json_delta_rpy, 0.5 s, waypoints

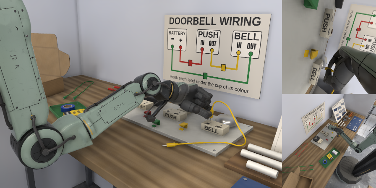R 648 -187 68, 39 -81 -43, 91 42 3, 0, tips 23 41 129, 25 65 131, 8 54 75, -14 52 67. Camera -110 -547 377, 71 65 -29, 67 -74 0

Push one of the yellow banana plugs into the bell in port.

{"arm": {"position": {"x": -0.2, "y": -0.2, "z": -7.3}, "thumb": {"thumb_x": -0.2, "thumb_y": 4.2, "thumb_z": -2.1}, "index": {"index_x": 0.7, "index_y": -4.6, "index_z": -2.6}, "middle": {"middle_x": 0.0, "middle_y": -0.4, "middle_z": 0.2}, "ring": {"ring_x": 0.0, "ring_y": 0.1, "ring_z": 0.0}}}
